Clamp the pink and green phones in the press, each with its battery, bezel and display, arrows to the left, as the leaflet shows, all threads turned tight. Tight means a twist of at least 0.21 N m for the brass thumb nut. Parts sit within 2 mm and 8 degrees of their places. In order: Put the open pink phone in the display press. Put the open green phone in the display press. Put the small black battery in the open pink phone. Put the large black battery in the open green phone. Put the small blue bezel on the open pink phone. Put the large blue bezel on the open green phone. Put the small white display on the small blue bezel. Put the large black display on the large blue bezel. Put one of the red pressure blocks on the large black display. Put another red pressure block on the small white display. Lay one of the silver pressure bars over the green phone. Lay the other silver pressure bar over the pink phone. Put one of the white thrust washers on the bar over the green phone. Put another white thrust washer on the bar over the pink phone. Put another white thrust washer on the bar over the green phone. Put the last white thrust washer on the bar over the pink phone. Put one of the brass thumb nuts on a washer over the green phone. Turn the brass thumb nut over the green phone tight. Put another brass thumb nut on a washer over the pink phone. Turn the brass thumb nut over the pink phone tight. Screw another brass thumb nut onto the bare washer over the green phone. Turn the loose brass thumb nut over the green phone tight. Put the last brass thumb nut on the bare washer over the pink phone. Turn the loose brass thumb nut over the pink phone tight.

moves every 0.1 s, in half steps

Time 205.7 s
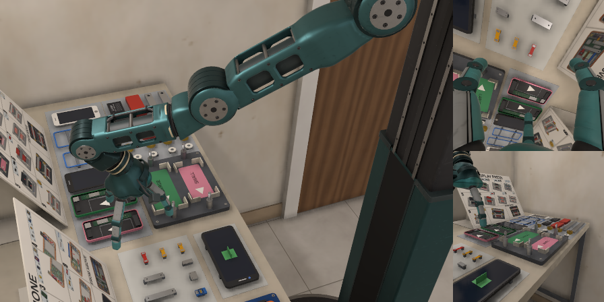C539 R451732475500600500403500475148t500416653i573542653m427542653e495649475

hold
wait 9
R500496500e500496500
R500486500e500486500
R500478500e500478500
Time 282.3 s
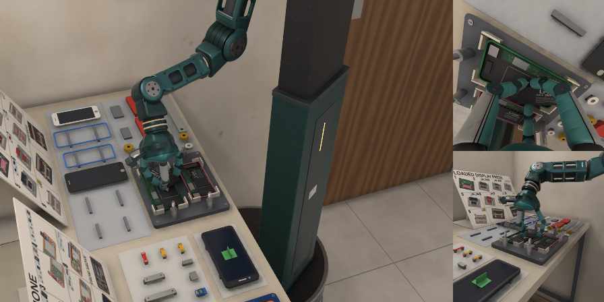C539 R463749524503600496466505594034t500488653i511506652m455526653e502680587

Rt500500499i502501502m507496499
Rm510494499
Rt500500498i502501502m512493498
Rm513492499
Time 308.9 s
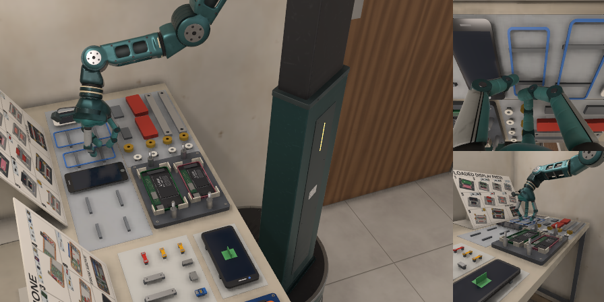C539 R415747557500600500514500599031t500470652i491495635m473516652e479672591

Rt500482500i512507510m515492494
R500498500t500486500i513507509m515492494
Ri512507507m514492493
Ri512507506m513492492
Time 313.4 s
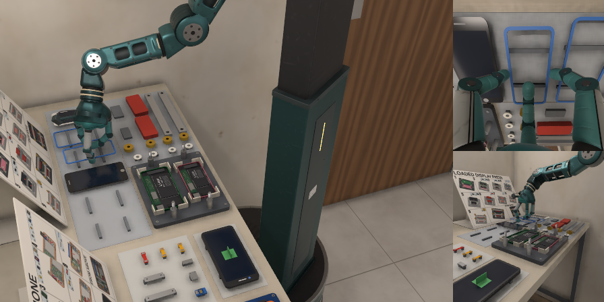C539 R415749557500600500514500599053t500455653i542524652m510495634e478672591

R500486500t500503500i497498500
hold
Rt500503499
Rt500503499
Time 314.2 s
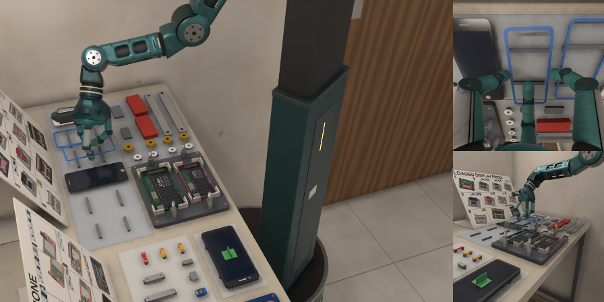C539 R415747557500600500514500599052t500456652i542524652m510495634e479672591

R514476495500492500500
R540454487500474500500
R568434479500456500500
R590440473500442500500
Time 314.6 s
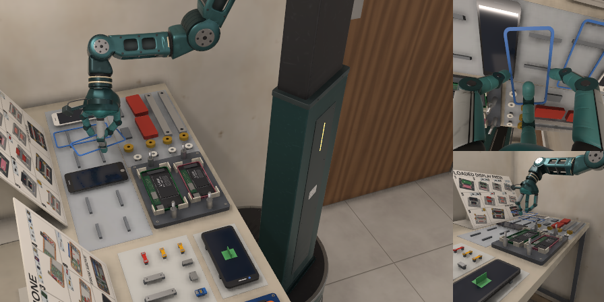C539 R425736554499600500491500600052t500456652i542524652m510494634e485675592

R602458467501432498500
R608480463501428498500
R608494463500430497500
R606502465500430497500
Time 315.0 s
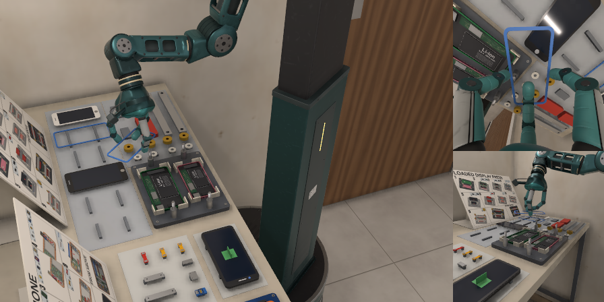C539 R448733547499600500443499582052t500456652i542524652m510494634e496679591

R606502465500430497500
R608508463500430497500
R608518463501430498500
R604542465501432498500
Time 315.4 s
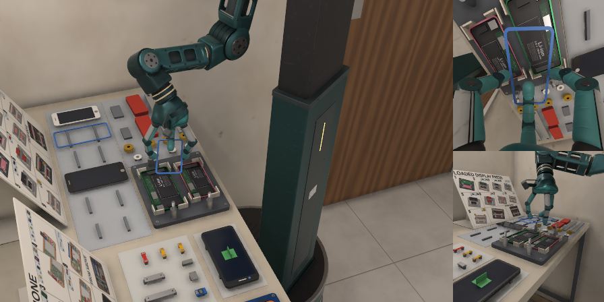C539 R471735539499600501410499543052t500456652i542524652m510494634e504681590

R593558470500438497500
R567552481500456497500
R537534490498476499500
R514516495498490499500
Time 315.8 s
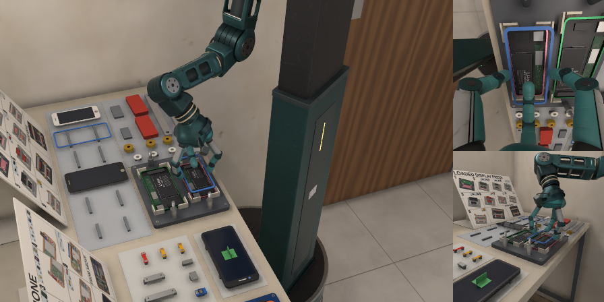C539 R483745535499600500401499516052t500456652i542524652m510494634e508681589

hold
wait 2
R500500500
hold
hold
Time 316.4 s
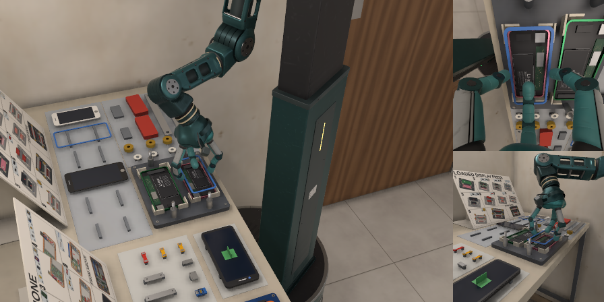C539 R483745535500600500401500516052t500456652i542524652m510494634e508681588

R500504500
R500510500
R500516500500502500500
R502522501
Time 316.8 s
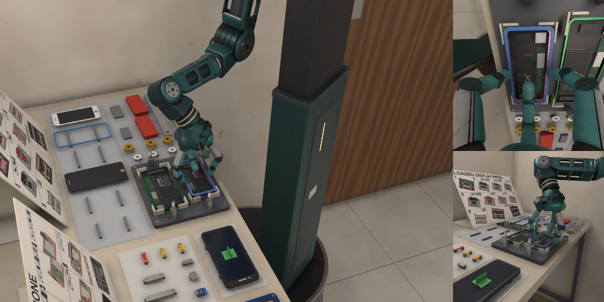C539 R483748535500600500401500517052t500456652i542524652m510494634e508681588

R502518501
R500512500
R500506500
hold
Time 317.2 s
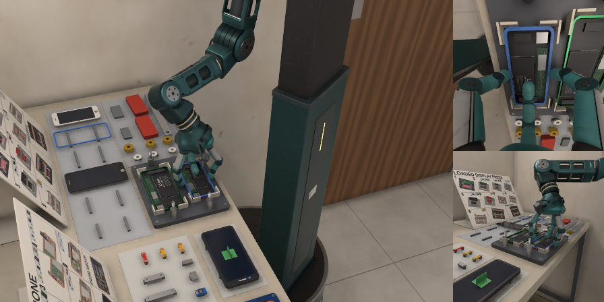C539 R483750535500600500401500517052t500456652i542524652m510494634e507681588

Rt500499501
hold
Rt500492501i502501500
Ri504502500
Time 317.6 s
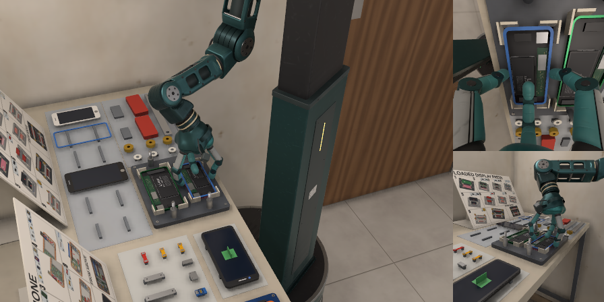C539 R483750535500600500401500517055t500452653i543525652m510494634e508681588

Rt500494500i505503500
Rt500497499
hold
Rt500500499i501501501
Ri500500501
Rt500501500i498499501
Ri497498501
Ri497498500
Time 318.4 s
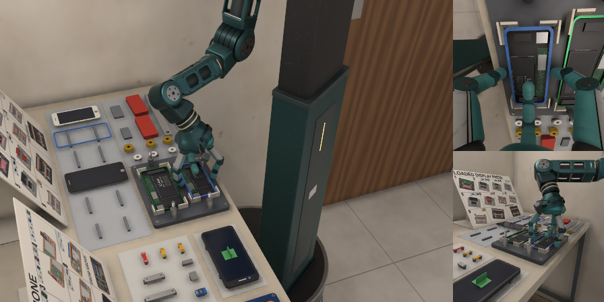C539 R483750535500600500401500517059t500448652i544525653m510494634e508681588

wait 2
R500490503
R499476502500502500500i498499500
R486450499497508500500
R470432503496518502500
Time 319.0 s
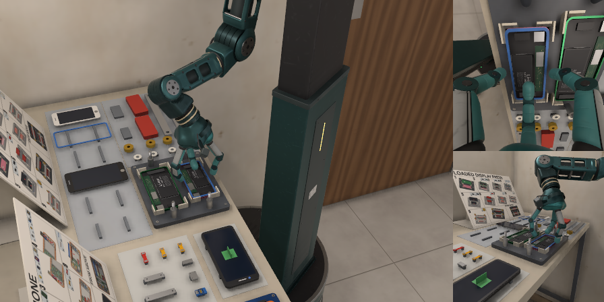C539 R482744535500600499402500519057t500448652i542524653m510494634e508681589

R439440524498534503500
R412460547500550500500
R401480565502556497500
R396494575504558495500
